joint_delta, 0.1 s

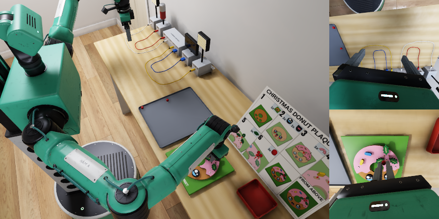R joints 99 51 -105 86 -83 83 10, 652 -353 69, -1 1 -100, 42 -91 -1, 12. L joints 147 69 -123 122 116 -98 49, 420 353 260, 0 0 -100, 0 100 0, 110. Torso joints 563. Base. Camera 425 -756 925, 9 63 -77, 98 -21 -6

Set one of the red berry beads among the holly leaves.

R493508498496494494489488 B500500500
